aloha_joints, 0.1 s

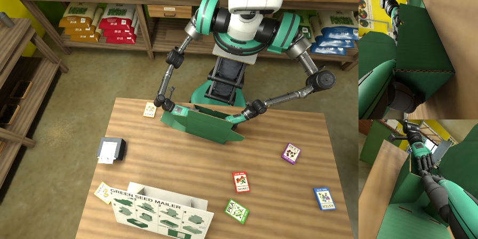R joints 46 27 -22 72 98 -84 -71, 546 -119 793, -7 48 -88, 11 88 47, 27, tips 49 106 75, 27 141 100, 4 153 102, -17 145 97, -40 123 85. L joints 68 58 -77 112 45 -25 -22, 569 105 810, 67 0 -74, -17 97 -15, 5, tips 12 -34 124, 21 -51 122, 4 -56 123, -13 -59 121, -27 -62 109. Torso joints 182. Base. Camera 975 15 1778, -36 -18 -91, -37 93 -4
[1.192, 1.017, -1.337, 1.963, 0.779, -0.433, -0.379, 0.05, 0.012, -0.034, 0.124, 0.021, -0.051, 0.122, 0.004, -0.056, 0.123, -0.013, -0.059, 0.121, -0.027, -0.062, 0.109, 0.803, 0.477, -0.382, 1.258, 1.718, -1.460, -1.238, 0.28, 0.049, 0.106, 0.075, 0.027, 0.141, 0.100, 0.004, 0.153, 0.102, -0.017, 0.145, 0.097, -0.040, 0.123, 0.085, 0.182, 0.000, 0.000, 0.000]

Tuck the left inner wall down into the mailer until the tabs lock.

[1.160, 0.990, -1.356, 1.910, 0.743, -0.386, -0.390, 0.00, 0.017, -0.056, 0.117, 0.021, -0.049, 0.121, 0.004, -0.054, 0.122, -0.012, -0.056, 0.120, -0.027, -0.060, 0.109, 0.819, 0.462, -0.401, 1.207, 1.703, -1.470, -1.235, 0.29, 0.049, 0.104, 0.076, 0.027, 0.143, 0.097, 0.004, 0.153, 0.102, -0.017, 0.145, 0.097, -0.042, 0.118, 0.090, 0.180, 0.000, 0.000, 0.000]
